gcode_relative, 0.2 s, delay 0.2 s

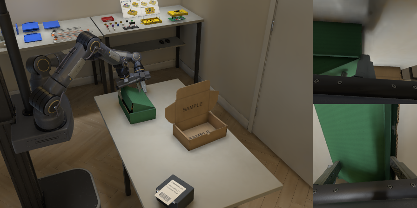R 542 47 94, 21 -2 -98, -98 3 -21, 108. L 647 76 73, -2 -71 -71, 100 -3 0, 0. Base. Camera 99 -1532 1085, 30 78 -55, 93 -37 -2

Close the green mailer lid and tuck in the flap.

T1 G91 G1 X-12.8 Y0.3 Z6.9 A-0.1 B1.0 C-0.4 S107.7
T2 G91 G1 X0.0 Y0.0 Z0.0 A0.0 B0.0 C0.0 S0.1
